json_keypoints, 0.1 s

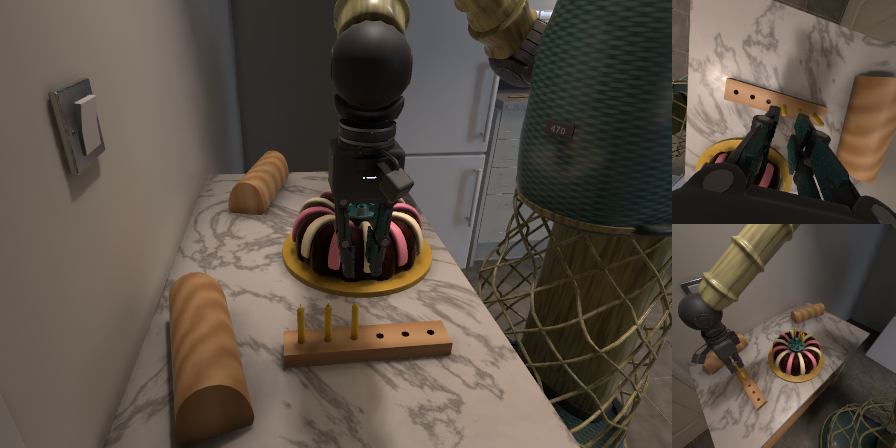R 741 124 167, 0 -1 -100, 92 -39 0, 22. Base. Camera 1012 528 462, -44 -77 -46, -87 49 2
{"arm": {"points": [741.0, 124.9, 287.2, 721.6, 131.8, 167.1, 760.6, 115.5, 167.3]}, "base": [0.0, 0.0, 0.000]}

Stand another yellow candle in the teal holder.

{"arm": {"points": [744.9, 133.9, 246.9, 726.7, 141.3, 126.7, 765.6, 125.0, 127.2]}}
